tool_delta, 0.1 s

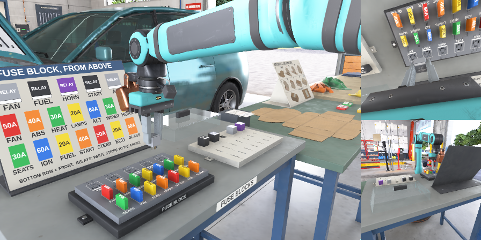R -68 250 692, 1 100 0, -68 1 -74, 27. Camera 354, 0 28 96, 100 -1 0

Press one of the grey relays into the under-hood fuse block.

R502576500499500500474
